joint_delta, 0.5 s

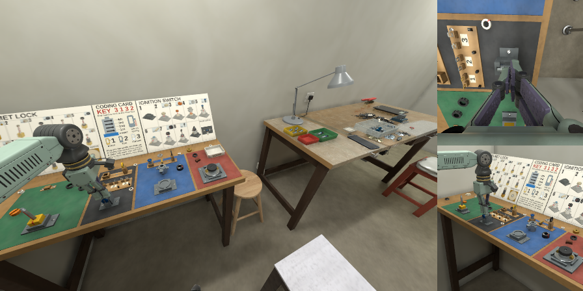R joints -74 109 89 91 71 89 71, 711 243 68, 2 0 -100, -100 -3 -2, 0. Torso joints 619. Base. Camera 238 -32 515, 77 -30 -56, -36 -93 0

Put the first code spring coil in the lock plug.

R501500500499500501501515 B500500500
